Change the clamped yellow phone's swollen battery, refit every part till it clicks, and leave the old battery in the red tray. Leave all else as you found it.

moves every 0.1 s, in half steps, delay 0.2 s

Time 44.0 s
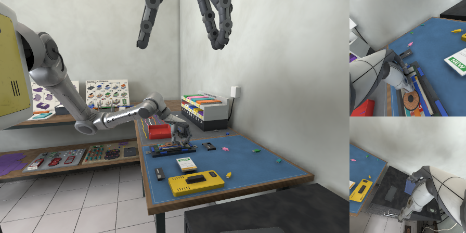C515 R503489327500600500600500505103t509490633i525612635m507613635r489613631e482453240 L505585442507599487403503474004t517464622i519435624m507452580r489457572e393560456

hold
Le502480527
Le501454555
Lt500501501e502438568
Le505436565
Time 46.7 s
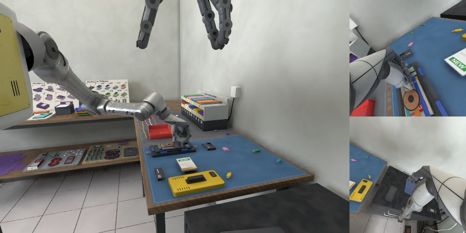C515 R503489327500600500600500505103t509490633i525612635m507613635r489613631e482453240 L505585442507599488404504474000t518459622i520440624m507452574r489457566e394542475

L499496497
L499494497
hold
L498494499t500495498i500505498r500499499
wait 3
L498490499
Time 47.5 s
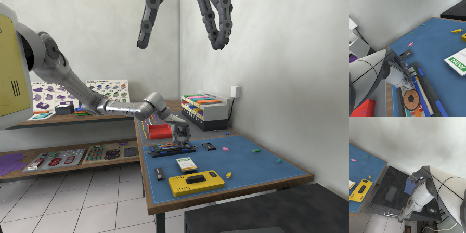C515 R503490327500600500600500505103t509490633i525612635m507613635r489613631e482453240 L505584442507599488403503474000t518459623i519440625m507452572r489455563e394542475

L498484499
L497484497t501495498i501505498
L497486497
L499484497
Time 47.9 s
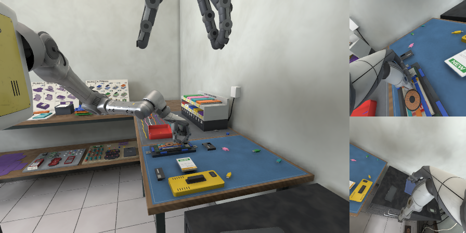C515 R503489327500600500600500505103t509490633i525612635m507613635r489613631e482453240 L505582442507599488403504474000t518458623i519441624m507453572r489455563e395541475

L498484499
L498484499e508488508
L498484499
L499488497
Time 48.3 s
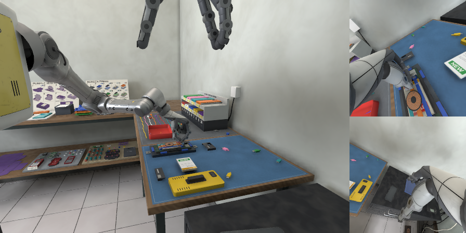C515 R503490327500600500600500505103t509490633i525612635m507613635r489613631e482453240 L505580442507599488403504474000t518458623i519441625m507453572r489455563e395540476

hold
hold
hold
L504496495500508500500
L510496491500518500500
